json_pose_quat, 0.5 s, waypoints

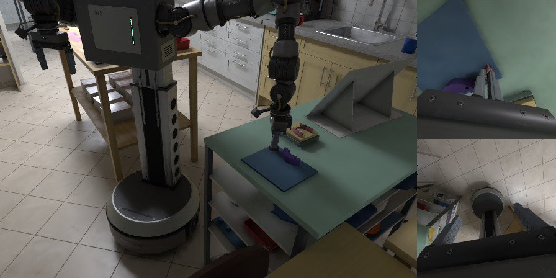R 380 -71 279, 0 0 -100, 0 -100 0, 110. L 202 668 34, 0 0 -100, -97 -23 0, 7. Camera 1131 733 633, -79 -27 -54, -34 94 2
{"right": {"position": [0.380, -0.071, 0.279], "rotation": [0.000, 1.000, 0.000, 0.000], "gripper": 0.110}, "left": {"position": [0.202, 0.668, 0.034], "rotation": [0.000, 0.785, -0.619, -0.001], "gripper": 0.007}}

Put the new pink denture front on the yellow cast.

{"right": {"position": [0.381, -0.072, 0.279]}, "left": {"position": [0.202, 0.668, 0.043], "rotation": [-0.001, 0.785, -0.619, -0.001], "gripper": 0.004}}
